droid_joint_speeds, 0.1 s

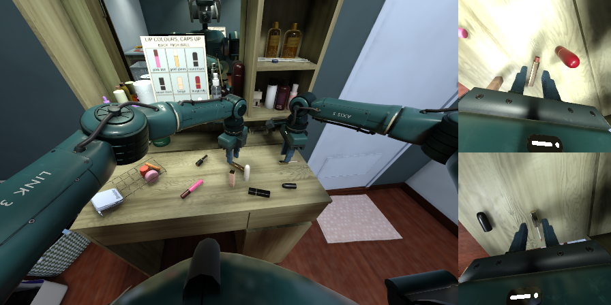R joints 92 48 -99 84 -88 83 -51, 524 -282 808, 0 0 -100, 100 -4 0, 30. L joints 94 -11 -108 44 106 -80 -82, 542 -76 804, 0 0 -100, 71 -71 0, 30. Torso joints 274. Base. Head -7 41. Camera 113 -10 1210, 75 -9 -66, -12 -99 0

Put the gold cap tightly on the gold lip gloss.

[-0.14, -0.02, -0.03, -0.10, -0.06, -0.14, -0.07, 0.72, -0.15, -0.06, -0.03, -0.13, -0.07, 0.07, -0.05, 0.72, 0.000, 0.000, 0.000, 0.00, 0.00, 0.00]
